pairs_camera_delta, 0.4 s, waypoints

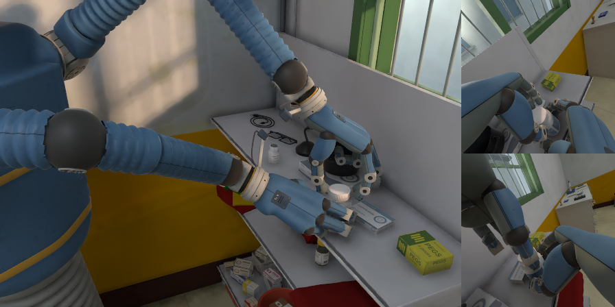R 273 154 1120, 71 30 64, 52 38 -76, 57, tips 26 32 198, 42 115 200, 12 115 199, -19 69 90. L 280 86 1092, 2 89 45, -98 -6 17, 65, tips 26 -29 198, 42 -120 199, 11 -120 199, -18 -65 106. Camera 710, -2 -89 -46

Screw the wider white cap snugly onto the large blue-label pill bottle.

R: position x=+0 y=+0 z=+0 rotation rx=-0.1 ry=+0.0 rz=+0.0 grip=-15 thumb thumb_x=+2 thumb_y=+33 thumb_z=-8 index index_x=-2 index_y=-18 index_z=-4 middle middle_x=-1 middle_y=-16 middle_z=-5 ring ring_x=+0 ring_y=+0 ring_z=+0 | L: position x=+0 y=+0 z=+0 rotation rx=+0.3 ry=-28.8 rz=-14.9 grip=-9 thumb thumb_x=+0 thumb_y=-5 thumb_z=+0 index index_x=+0 index_y=+3 index_z=+0 middle middle_x=+0 middle_y=+4 middle_z=+0 ring ring_x=+0 ring_y=+0 ring_z=+0
